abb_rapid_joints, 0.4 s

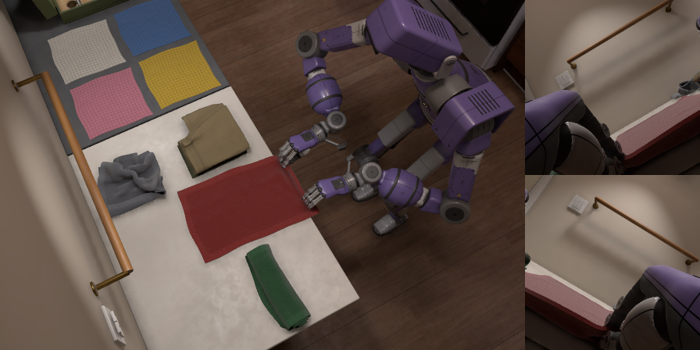R joints 76 42 -94 118 -41 -77 105, 521 -71 820, 71 10 -69, 70 0 72, 0, tips 16 43 124, 21 53 126, 3 49 126, -12 47 121. L joints 35 29 -44 118 -48 -49 75, 521 77 821, 72 -10 -69, -69 0 -72, 0, tips 15 -44 123, 22 -51 126, 3 -48 125, -13 -47 122. Torso joints 375. Base. Camera 961 620 2415, -20 -39 -90, -89 46 0
T_ROB_R: MoveAbsJ [75.8,41.7,-93.6,118.0,-41.3,-76.7,104.7], vmax, fine, tool0;
T_ROB_R: g_MoveTo 0.0;
T_ROB_R: Set_thumb [16.0,43.5,123.6];
T_ROB_R: Set_index [20.9,53.3,126.2];
T_ROB_R: Set_middle [2.9,49.3,126.4];
T_ROB_R: Set_ring [-12.4,46.8,121.2];
T_ROB_L: MoveAbsJ [34.7,29.1,-43.8,118.4,-48.3,-48.7,75.3], vmax, fine, tool0;
T_ROB_L: g_MoveTo 0.0;
T_ROB_L: Set_thumb [15.4,-43.7,123.5];
T_ROB_L: Set_index [22.4,-50.6,125.8];
T_ROB_L: Set_middle [2.8,-47.6,125.0];
T_ROB_L: Set_ring [-12.9,-47.1,121.6];
Set_torso [375.2];
Set_base [0.0,0.0,0.0];

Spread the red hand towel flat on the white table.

T_ROB_R: MoveAbsJ [82.2,43.2,-90.3,122.9,-19.3,-75.8,97.4], vmax, fine, tool0;
T_ROB_R: Set_thumb [21.4,80.8,100.6];
T_ROB_R: Set_index [19.0,26.7,112.5];
T_ROB_R: Set_middle [5.0,33.6,117.4];
T_ROB_R: Set_ring [-12.4,47.2,121.6];
T_ROB_L: MoveAbsJ [42.6,30.4,-43.9,123.4,-23.0,-61.5,61.5], vmax, fine, tool0;
T_ROB_L: Set_thumb [21.4,-80.4,101.0];
T_ROB_L: Set_index [17.3,-23.7,111.5];
T_ROB_L: Set_middle [5.2,-36.6,118.3];
T_ROB_L: Set_ring [-12.8,-47.6,121.6];
